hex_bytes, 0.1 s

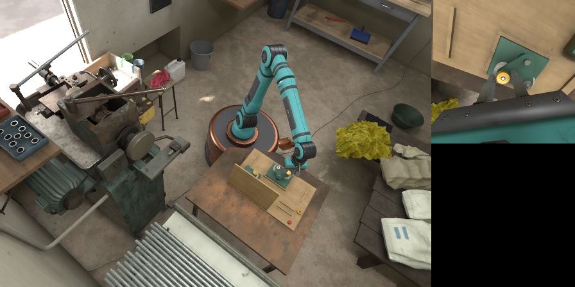R 560 1201 668, 0 100 0, -100 0 -1, 34. Base. Camera 2077, 10 82 56, 99 -13 0

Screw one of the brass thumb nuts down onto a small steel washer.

800800800800800800B14800800800
